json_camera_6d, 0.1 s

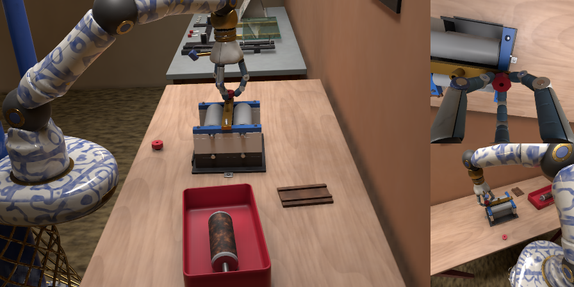R 38 -144 1358, 7 90 42, 42 -41 81, 27, tips 0 -23 146, 19 10 145, -18 10 146. Base. Camera 627, -6 -89 -44
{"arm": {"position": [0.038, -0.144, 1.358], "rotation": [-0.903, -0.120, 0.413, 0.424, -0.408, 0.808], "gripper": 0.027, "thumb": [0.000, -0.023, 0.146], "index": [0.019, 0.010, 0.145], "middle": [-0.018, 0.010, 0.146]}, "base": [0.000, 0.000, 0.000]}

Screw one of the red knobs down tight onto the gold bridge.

{"arm": {"position": [0.037, -0.143, 1.358], "rotation": [-0.598, -0.310, 0.739, 0.800, -0.294, 0.523], "gripper": 0.013, "thumb": [0.000, -0.010, 0.140], "index": [0.006, 0.001, 0.139], "middle": [-0.003, -0.001, 0.138]}, "base": [0.000, 0.000, 0.000]}
